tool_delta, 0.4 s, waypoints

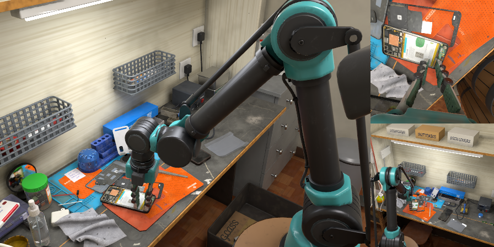R -112 764 760, -6 100 5, 97 7 -22, 19. Camera 795, 1 53 85, 100 -2 0

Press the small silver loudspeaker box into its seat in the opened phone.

R500499488501500499500
